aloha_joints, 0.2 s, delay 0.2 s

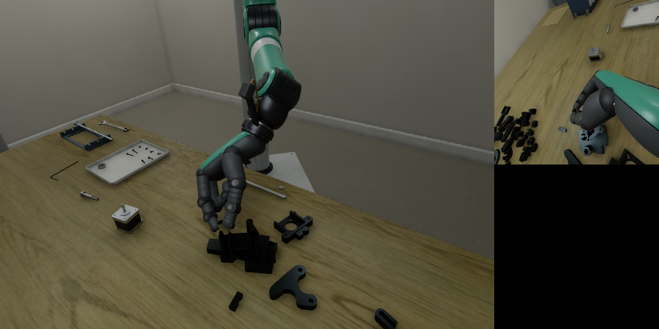R joints 5 29 57 -38 -59 150, 830 -183 94, 82 -9 -57, -38 -83 -42, 0, tips 22 44 153, 24 73 155, 9 55 79. Camera 1241 -161 467, -84 6 -54, 12 99 -7
[0.080, 0.502, 0.999, -0.670, -1.028, 2.618, 0.00, 0.022, 0.044, 0.153, 0.024, 0.073, 0.155, 0.009, 0.055, 0.079]

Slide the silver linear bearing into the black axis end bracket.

[0.084, 0.500, 0.998, -0.669, -1.025, 2.614, 0.00, 0.024, 0.055, 0.150, 0.026, 0.063, 0.152, 0.009, 0.055, 0.079]
